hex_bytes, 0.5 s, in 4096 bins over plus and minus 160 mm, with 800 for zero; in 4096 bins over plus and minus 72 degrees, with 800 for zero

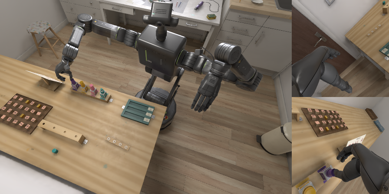R -510 766 642, 4 100 0, -99 4 -16, 30, tips 15 25 124, 24 70 125, 6 70 126, -10 40 66, -21 39 60. L 258 567 368, 0 100 0, 50 0 86, 96, tips 15 12 123, 21 -106 124, 4 -106 125, -13 -107 122, -28 -104 102. Base. Camera 901, 2 84 55, 100 -2 0

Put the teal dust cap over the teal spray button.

8038067408057FF800ADA7F88127F98008008008008008008008008008008008008067F78017FD7FE800000800800800800800800800800800800800800800800800800800800
